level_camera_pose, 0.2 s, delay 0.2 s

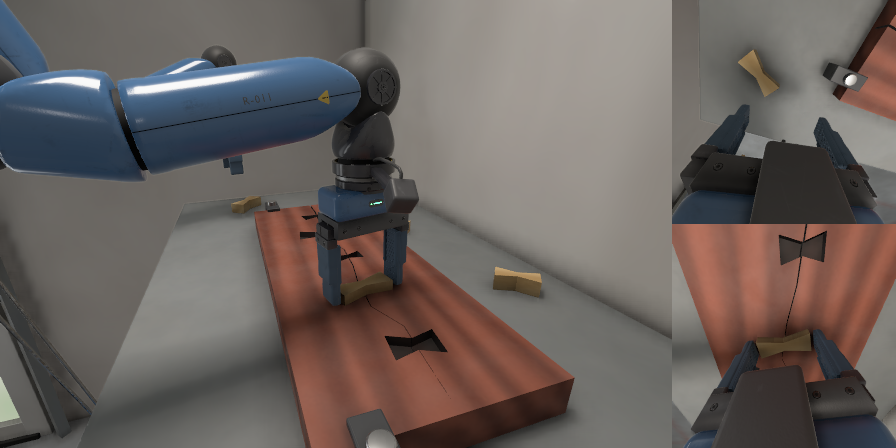R 28 212 371, 0 100 0, 88 0 48, 80. L -255 139 818, 0 100 0, 44 0 -90, 94. Base. Camera 228, -1 34 94, 100 3 0
R507553343500600500588500548080 L436535454500600500544500410094 B500500500

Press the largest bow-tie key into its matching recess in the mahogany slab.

R508544341500600500588500548080 L436538459500600500527500404094
